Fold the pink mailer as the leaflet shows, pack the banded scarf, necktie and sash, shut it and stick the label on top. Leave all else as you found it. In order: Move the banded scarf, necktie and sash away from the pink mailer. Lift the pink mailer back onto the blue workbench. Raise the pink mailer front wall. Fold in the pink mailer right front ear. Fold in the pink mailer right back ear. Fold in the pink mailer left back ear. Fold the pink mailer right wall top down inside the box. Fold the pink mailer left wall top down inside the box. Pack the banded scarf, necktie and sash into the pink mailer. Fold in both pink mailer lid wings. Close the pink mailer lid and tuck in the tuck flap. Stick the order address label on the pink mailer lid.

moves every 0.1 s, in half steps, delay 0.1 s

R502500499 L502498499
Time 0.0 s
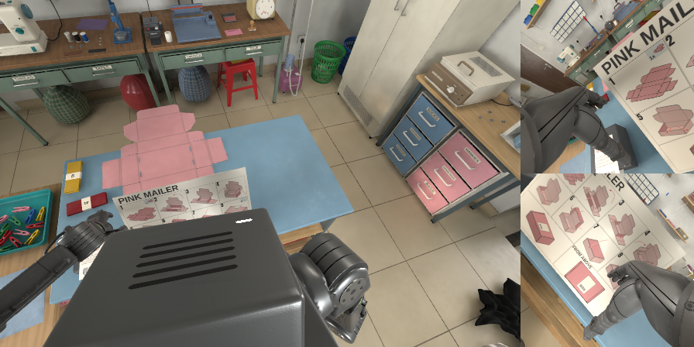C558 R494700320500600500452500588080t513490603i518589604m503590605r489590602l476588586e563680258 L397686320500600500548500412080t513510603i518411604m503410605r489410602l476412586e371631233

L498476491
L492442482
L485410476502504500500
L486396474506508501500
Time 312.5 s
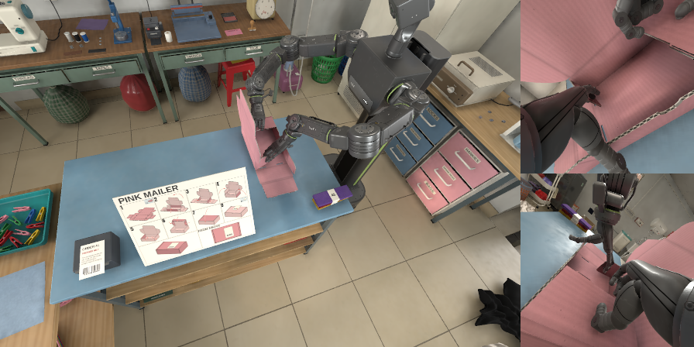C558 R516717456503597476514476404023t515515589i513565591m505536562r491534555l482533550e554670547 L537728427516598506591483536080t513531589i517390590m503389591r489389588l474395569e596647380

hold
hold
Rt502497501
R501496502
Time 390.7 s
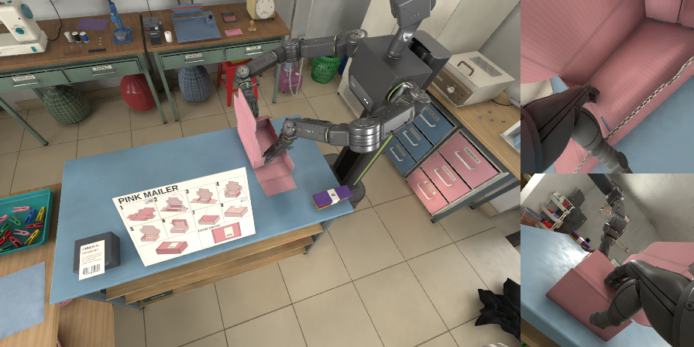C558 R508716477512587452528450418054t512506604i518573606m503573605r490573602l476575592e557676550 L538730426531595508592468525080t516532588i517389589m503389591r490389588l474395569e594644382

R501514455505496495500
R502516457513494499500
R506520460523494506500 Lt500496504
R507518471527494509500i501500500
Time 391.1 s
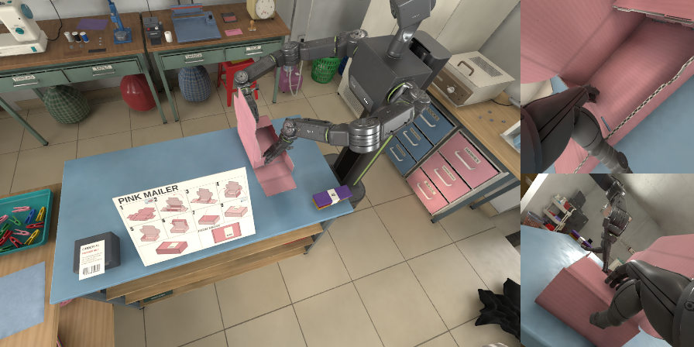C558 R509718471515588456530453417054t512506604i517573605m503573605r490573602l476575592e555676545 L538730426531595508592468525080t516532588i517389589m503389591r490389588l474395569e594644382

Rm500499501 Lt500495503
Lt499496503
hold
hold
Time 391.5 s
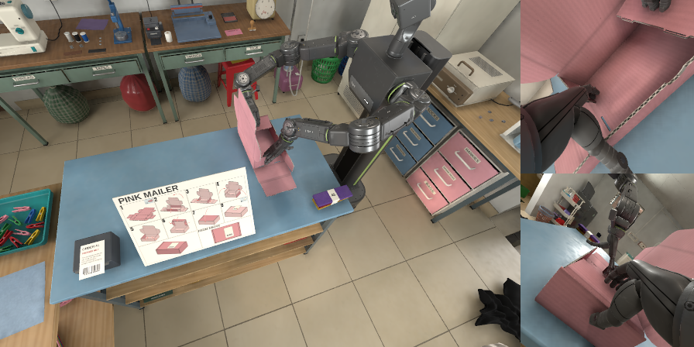C558 R510720469513593465533463413055t512505604i518573605m503573605r490573602l476575592e554674542 L538730426531595508592468525080t515532589i517389589m503389591r490389588l474395569e594644382

R499504496
R500510498506498500500i500494500r500495500l501496500
R500522498512498501500m501500500
R500532500517498504500i500499500m500499500r500495500l500496500 Lr504501500
R500534502519498505500t501509500i500497500m500497500r500497500l500497500
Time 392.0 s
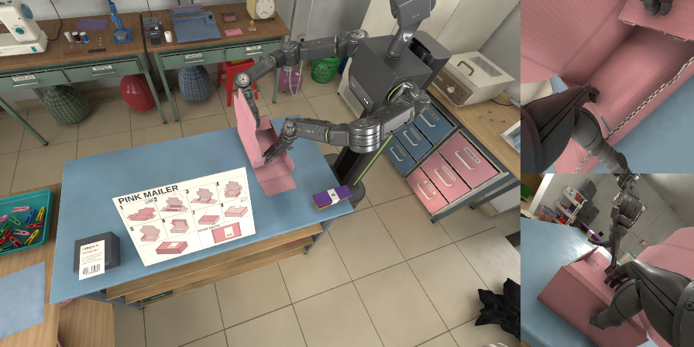C558 R510722469513594468534466412054t512505604i518570605m504573605r490569602l477571592e553673541 L538730426531595508592468525080t515531589i517389589m503389591r490389588l474395569e594644382

R497530503519498505500 Lt499496502
R497526503516498504500t500508500i500496500m500497500l500497500
R497524503514498503500t500506500i500494500m500497500r500498500l500497500
R497522503510498500500t500505500i500494500m500497500l500497500 Lt499495503
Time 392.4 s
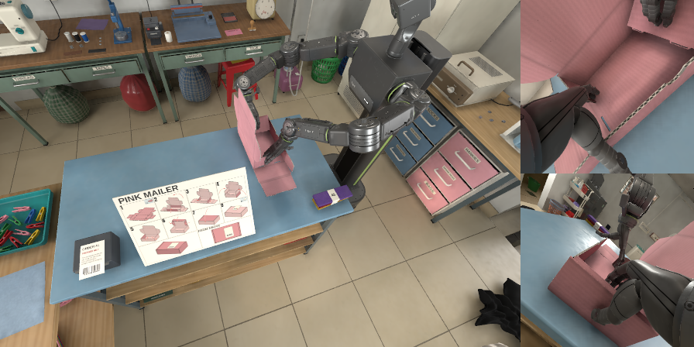C558 R510727470510597479535477409044t513513605i518568605m503570605r490567602l477567592e553673539 L538730426531595508592468525080t514532588i517389589m503389591r489389587l474395569e594644382

R497518503508498500500t500505500i500494500m500496500l500497500
R497516503508496500500t500505499i500494499r500499500l500497500 Lm499501501
R497512503t500506499i500494499m500496499r500499500l500496500 Lt500495503
R495510505506496500500t500507499i500494500m500496499
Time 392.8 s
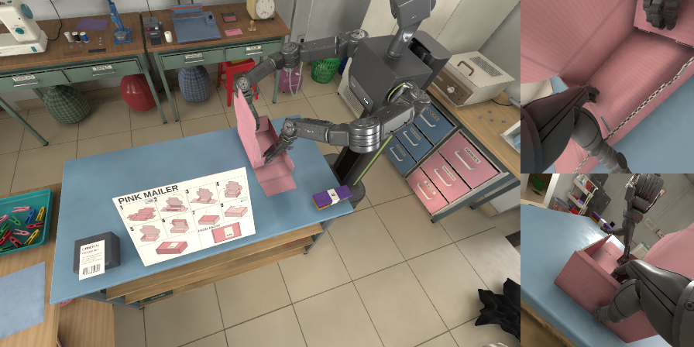C558 R510729470510598483537480409036t513516604i518564605m503566605r490565602l477564592e553673537 L538730426531595508591468525080t515532588i517389589m503389591r489389587l474395569e594644382

R495510505506498500500t500507499i500494500r500498500l500497500
R495508505t500507499i500493500m500497500 Lt501495504
R497508505504498499500t500508499i500492499m500497500l500497500
R497506505504498499500t500508499i500492499m500496500r500498500
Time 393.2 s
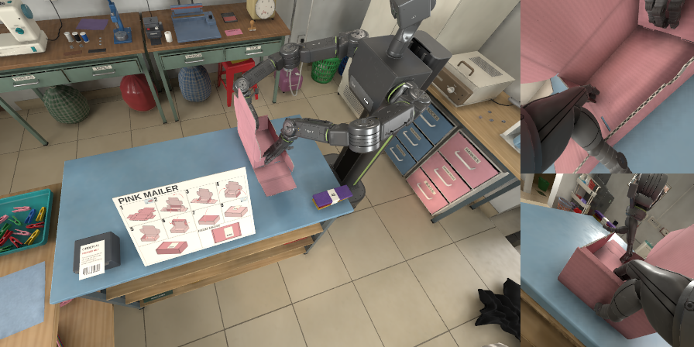C558 R509730472511598486538483409026t513522603i518560605m503562605r490564602l477560592e552673535 L538730426531595508592468525080t515532588i517389589m503389591r490389587l474395569e594644382

R497506505504498499500t500509498i499491498m500496499l500497500
R495504505t500510497i499491498m500496499r500498499l500497500 Lt499495504
R495504505t500510497i500491498m500496499r500497499l500497500
R495504505504500501500t501510497i500492498m500496500l500497500
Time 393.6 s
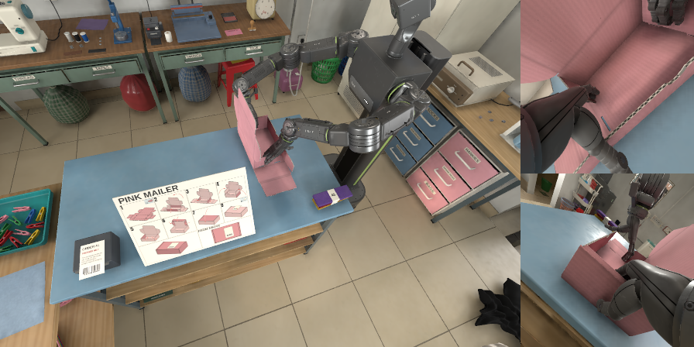C558 R509730473511599488539485409015t513528602i517554604m504557604r490561602l477557592e552673534 L538730426531595508592468525080t515532589i517389589m503389591r490389587l474395569e594644382

R495506505t501510497i500492498 Lt499495503
R495506505t501510497i499492498m500497500r500499500l500498500
Rt501510497i499489497m500497499r500499500l500498500
R497504503t501511497i499487496m500496499r500498500l500498500 Lm498501501r504501501
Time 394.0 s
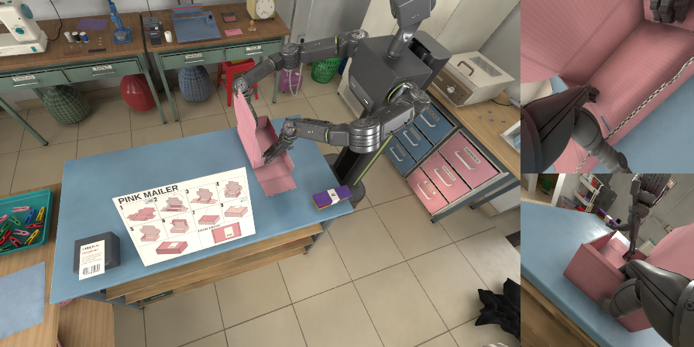C558 R508731474511599490539486409009t513532602i517554604m504554604r490559601l477554592e552672534 L538730426531595508592468525080t515532588i517389589m503389591r490389587l474395569e594644382

Rt501511496i500485495m500495499l500498500
Rt501512496r500498500l500498500
Rt501513495i500485495m500496499r500498500l500498500
Rt501515494i499484494m500495498 Lt499494504
R500508500t502519491i499486495r500498500l500498500 Lm498501500
R500512500t502518492m500495499
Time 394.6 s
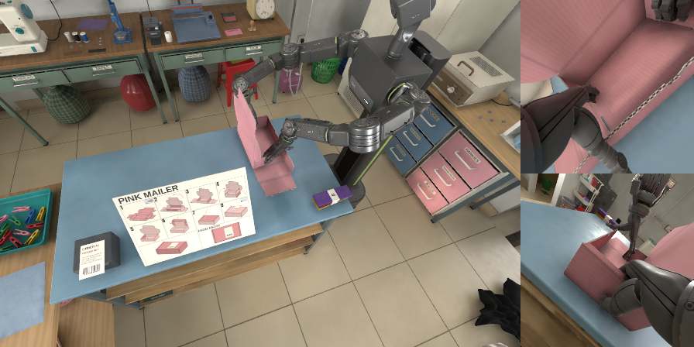C558 R508731474511599490539486409004t513534602i519551605m503551604r490556601l476551592e552672534 L538730426531595508592468525080t515532588i517389589m503389591r489389588l474395569e594644382

R500518500t502514494i498489496m500496499
R500524500t501511496i498490497m500497500r500499500l501498499
R500528500t501509496i499491497
R500528500t501507497m501498499
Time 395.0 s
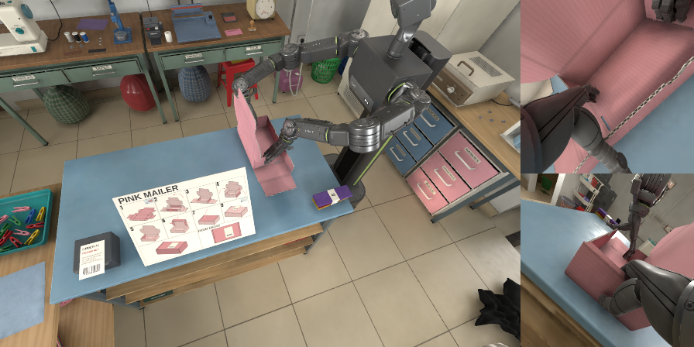C558 R508732474510599489539486409004t514535602i517552605m503551605r490555601l476550592e552673533 L538730426531595508592468525080t515532588i517389589m503389591r489389588l474395569e594644382

R498524500t500506498i500492498l500499500 L500520498
R500524500t500506498m500498499
R500524500t500505499i500493498
Lm499501501
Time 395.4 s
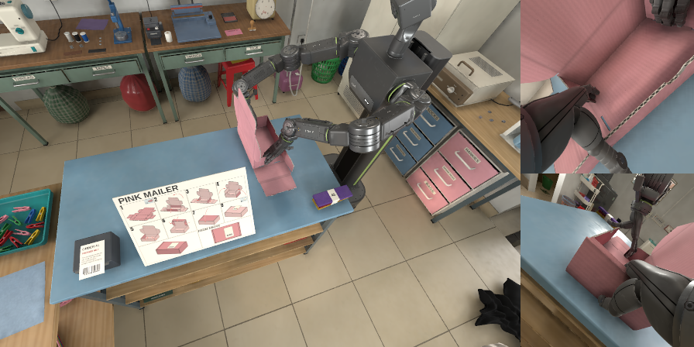C558 R508733474510599489539486409005t514534602i518551605m503551604r490554601l476550592e553674532 L538730426531595508592468525080t515532588i517389589m503389591r489388588l474395569e594644382

Rm500499500l501499500
R500522502t500505498i499494498 L500522498
Lr504502501
hold
R500524502t499504499
R500528502i500495499
R500532502502500499500t499503500
hold
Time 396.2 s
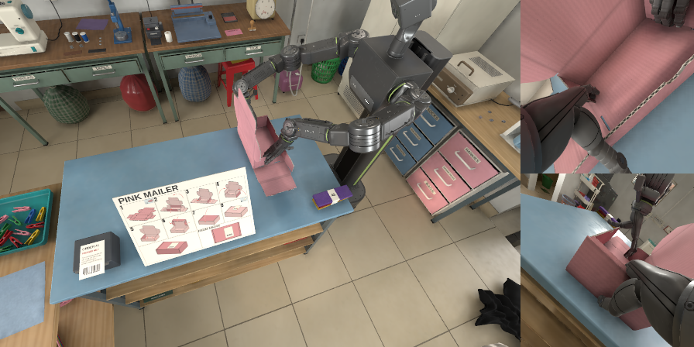C558 R508733474509599488539486409005t514533603i517551605m503551604r490554601l477549592e553674532 L538730426531595508592468525080t514531588i517389589m503389591r489389587l474395569e594645383

R501534502r500501500 Lr504503501
R501534502503500497500m500498500 Lt500494504
Ri500494498 L499524496
R501534502502500499500
Lr504501501
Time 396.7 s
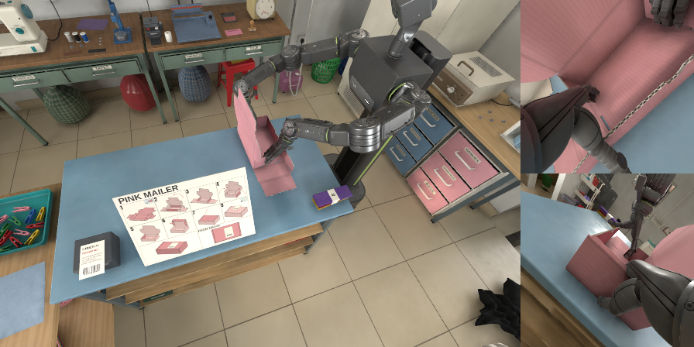C558 R507733474508599487540485409005t514532603i518551605m503550605r490555601l477549592e553674533 L538730426531595508591468525080t514532588i517389589m503389591r490390588l474395569e594645383

hold
hold
R501536502
Lr504501501
hold
Lt500494504
Lt500494505
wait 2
R501530502
R501524502 Lr504501500
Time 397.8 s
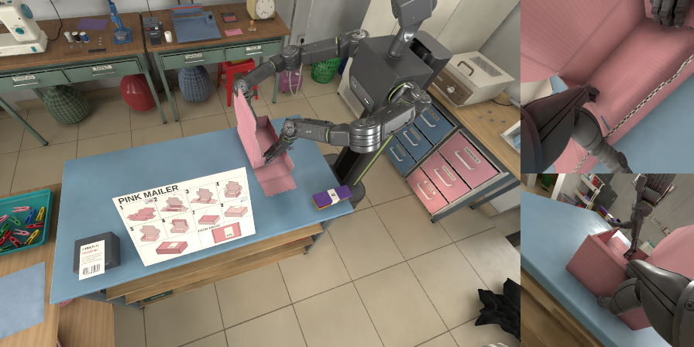C558 R507733474508599487540485409005t514532603i518551605m503550605r490555601l476549592e553675533 L538730426531595508592468525080t515531590i517389589m503389591r490389588l474395569e594645382

R501518502
R501514502 Lt499495503
L500524498
R501514502 L502524499r504500500
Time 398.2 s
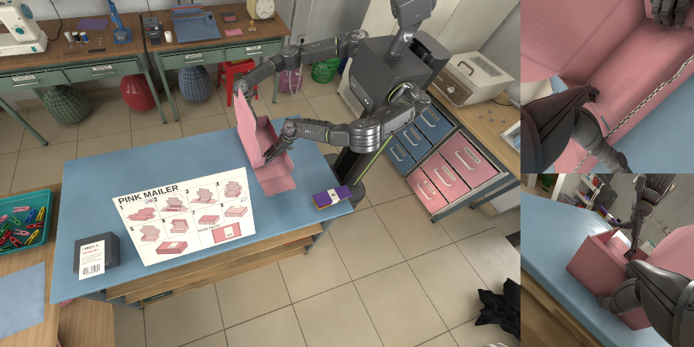C558 R508733474508599488540485409006t514532603i518551605m503550605r490555601l476549592e553674534 L538730426531595508592468525080t515531589i517389589m503389591r490390588l474395569e594645382

L504524499t499494503
hold
hold
L505522497t500494504
Lt501494504
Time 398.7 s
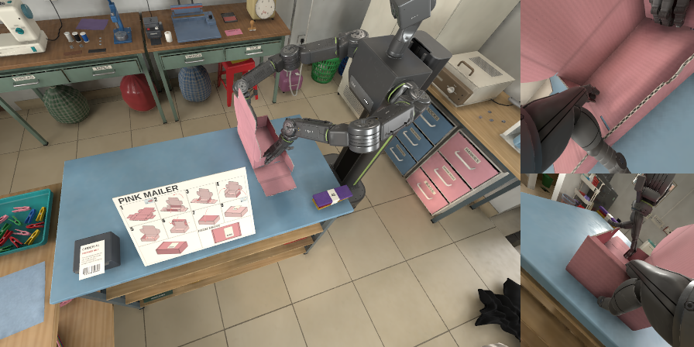C558 R508733474508599488540486409006t514532603i518551605m503550605r490555601l476549592e553674534 L538730426531595508591468525080t514532588i517389589m503389591r490389587l474395569e594645382

Lt502494504
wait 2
R501508502 Lt501494504
R501502502 Lm498501501
L504522499
R500502502t500505498 L506522500
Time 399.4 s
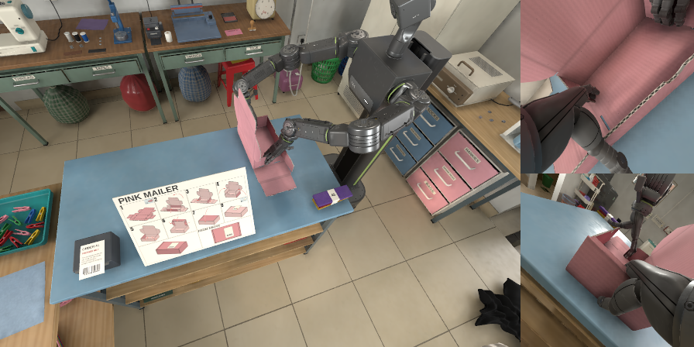C558 R508733474508599488540486409006t514532603i518551605m503551605r490555601l477549592e553674535 L538730426531595508591468525080t515532588i517389589m503389591r490389587l474395569e594644382

L508522500t501494505
L510522500r504501501
hold
R501502502500500500500 Lt501494504
Rt500504499l500499500 L508522500
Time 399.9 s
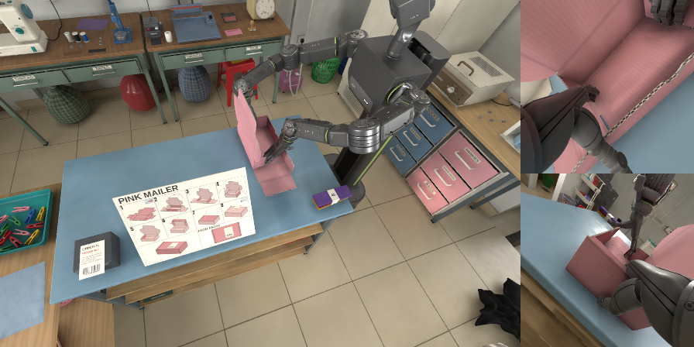C558 R508733474508599488540486409006t514533603i518551605m503551605r490555601l477549592e553674535 L538730426531595509591468525080t515531589i517389589m503389591r489388587l474395569e594644382

Lt501495503
hold
Rl500498499 Lr504502502
hold
Lr504503502
R500508502t499502499i499495499r500501501l501499500 Lr504503501
R500514502t499501499
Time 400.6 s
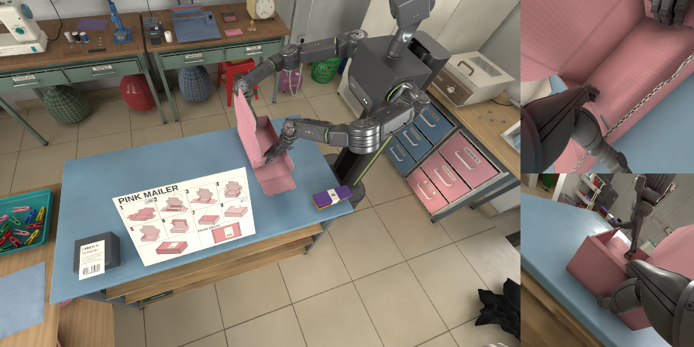C558 R508733474508599488540486409006t514532603i518551605m503551605r490555601l476549592e553674535 L538730426531595509591467525080t515531589i517389589m503389591r490389588l474395569e594644382

R500520502i500496499m500499500 Lm499502501
R500524502t499501500r500499500
R500526502t499500500
R501528502
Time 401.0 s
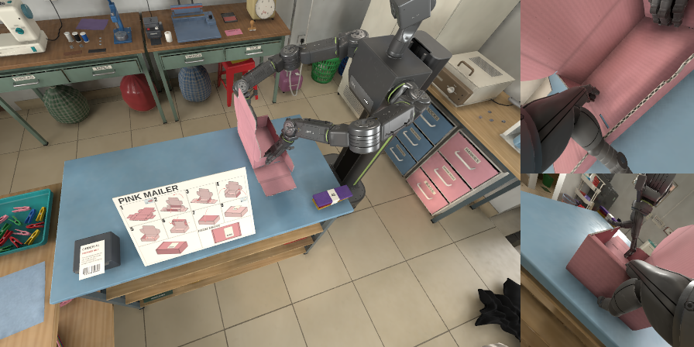C558 R508734474508599487540486410006t514532603i518551606m503551605r490556602l477549592e553675534 L539730426532594509591467525080t515531589i517389589m503390591r490389588l474395569e594645382

R501530502
R501532502
R501532504
R501532504 Lm499501500
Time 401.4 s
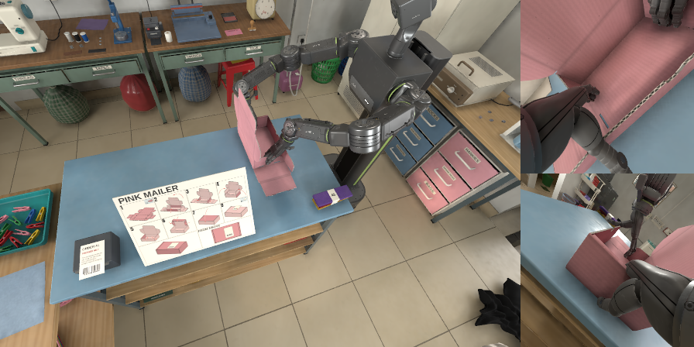C558 R508734474507599487540485410007t513531603i518550605m503550605r490555602l477549592e553675534 L539730426532594509591467525080t515531589i517389589m503390591r490389588l474395569e594645382

R501534504
Lm499500500
hold
Lr503501500
